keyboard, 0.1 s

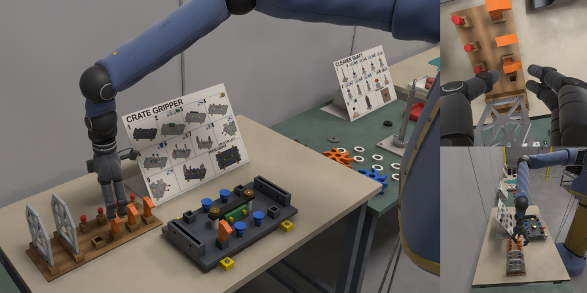R -285 792 1035, 0 100 -2, 44 -2 -90, 46, tips 0 -35 177, 15 34 178, -15 34 178. Base. Camera 919, 1 50 86, 100 -1 0

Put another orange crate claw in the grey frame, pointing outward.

> f3 x1
